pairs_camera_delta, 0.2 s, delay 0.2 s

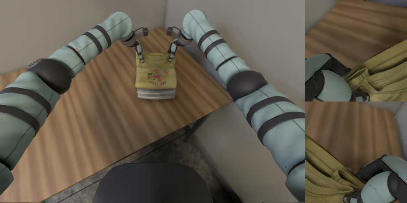R 82 -205 660, -30 77 56, -3 -60 80, 3, tips 12 30 104, 20 45 104, 3 46 105. L -49 -201 657, 32 75 58, 4 60 -80, 2, tips 13 -29 105, 18 -43 106, 2 -45 104. Base. Head 0 52. Camera 557, 0 -51 -86

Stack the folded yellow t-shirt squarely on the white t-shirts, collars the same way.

R: position x=+0 y=+5 z=+12 rotation rx=-3.1 ry=+0.5 rz=+0.2 grip=-3 thumb thumb_x=+5 thumb_y=+28 thumb_z=-14 index index_x=-3 index_y=-15 index_z=-7 middle middle_x=+1 middle_y=-8 middle_z=-4 | L: position x=+0 y=+5 z=+11 rotation rx=-3.0 ry=+0.1 rz=+0.0 grip=-2 thumb thumb_x=+3 thumb_y=-30 thumb_z=-14 index index_x=-3 index_y=+19 index_z=-10 middle middle_x=+1 middle_y=+8 middle_z=-4 | base forward=+0 left=+0 turn_left=+0.0 | head pan=-0.1 tilt=+0.0
